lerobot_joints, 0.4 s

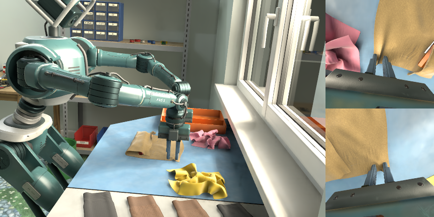R joints 89 31 -103 82 91 -76 -36, 525 -152 754, 1 1 -100, 100 -4 1, 19. L joints 88 13 -102 69 92 -77 -35, 538 51 754, 1 0 -100, -100 2 -1, 18. Torso joints 267. Base. Camera 541 -1229 1242, -6 96 -28, 100 7 6
{"right_j1.pos": 88.9, "right_j2.pos": 30.6, "right_j3.pos": -103.1, "right_j4.pos": 82.1, "right_j5.pos": 91.0, "right_j6.pos": -75.7, "right_j7.pos": -36.4, "right_grip.pos": 17, "left_j1.pos": 87.8, "left_j2.pos": 13.4, "left_j3.pos": -102.1, "left_j4.pos": 69.2, "left_j5.pos": 92.3, "left_j6.pos": -77.2, "left_j7.pos": -35.3, "left_grip.pos": 16, "t1.pos": 267.5, "forward.pos": 0.0, "left.pos": 0.0, "turn_left.pos": 0.0}

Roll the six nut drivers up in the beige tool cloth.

{"right_j1.pos": 89.0, "right_j2.pos": 30.8, "right_j3.pos": -103.1, "right_j4.pos": 82.5, "right_j5.pos": 90.9, "right_j6.pos": -75.7, "right_j7.pos": -36.2, "right_grip.pos": 13, "left_j1.pos": 87.8, "left_j2.pos": 13.4, "left_j3.pos": -102.1, "left_j4.pos": 69.2, "left_j5.pos": 92.3, "left_j6.pos": -77.2, "left_j7.pos": -35.3, "left_grip.pos": 13, "t1.pos": 267.5, "forward.pos": -0.2, "left.pos": 0.1, "turn_left.pos": 0.0}
